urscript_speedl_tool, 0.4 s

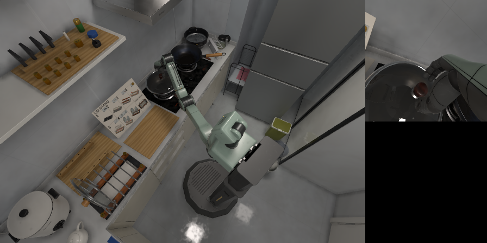R -222 1070 1088, 0 100 1, -58 -1 82, 66, tips 19 13 149, 31 98 150, 8 99 150, -14 48 79. Base. Camera 2106, -3 87 50, 100 3 0

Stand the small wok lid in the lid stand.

speedl(in_tool([0.006, 0.003, 0.065, 0.03, 0.02, -0.01]), a=5)
rq_move(109)
set_thumb([0.000, 0.000, 0.000])
set_index([0.000, 0.000, 0.000])
set_middle([0.000, 0.000, 0.000])
set_ring([0.000, 0.000, 0.000])
set_base([0.000, 0.000, 0.000])
